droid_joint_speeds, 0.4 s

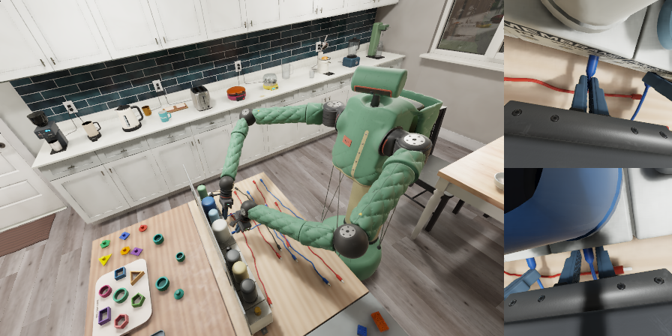R joints 88 46 -110 94 -102 44 -121, 884 -231 58, 35 25 -90, -3 -96 -28, 23. L joints 82 21 -102 90 -114 55 -101, 858 -98 58, 33 -26 -91, -2 -96 27, 5. Torso joints 698. Base. Camera 1054 684 1120, -31 -72 -62, -88 47 -10

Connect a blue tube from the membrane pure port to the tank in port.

[0.00, 0.00, 0.00, -0.01, 0.00, 0.00, 0.00, 0.79, -0.01, -0.02, 0.00, -0.04, 0.02, -0.01, -0.03, 1.00, 0.000, 0.000, 0.000, 0.000]
